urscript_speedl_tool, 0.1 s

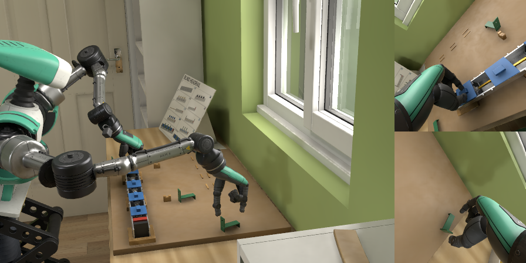R 70 607 1213, -4 98 -20, 88 13 46, 41, tips 16 8 125, 15 86 125, 6 44 74, -10 41 66, -21 39 60. L -250 601 1558, -9 99 11, -97 -7 -21, 1, tips 15 -34 123, 16 -57 124, 7 -45 63, -10 -43 56, -22 -42 51. Base. Camera 686, -1 30 96, 100 4 0

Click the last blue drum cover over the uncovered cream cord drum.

speedl(in_tool([0.000, 0.000, 0.000, 0.00, 0.00, 0.00]), a=5) # right
rq_move(144) # right
set_thumb([0.000, 0.000, 0.000]) # right
set_index([0.000, 0.000, 0.000]) # right
set_middle([0.000, 0.000, 0.000]) # right
set_ring([0.000, 0.000, 0.000]) # right
set_little([0.000, 0.000, 0.000]) # right
speedl(in_tool([-0.002, -0.004, 0.010, 0.00, 0.00, 0.00]), a=5) # left
rq_move(255) # left
set_thumb([0.000, 0.000, 0.000]) # left
set_index([0.000, 0.000, 0.000]) # left
set_middle([0.000, 0.000, 0.000]) # left
set_ring([0.000, 0.000, 0.000]) # left
set_little([0.000, 0.000, 0.000]) # left
set_base([0.000, 0.000, 0.00])
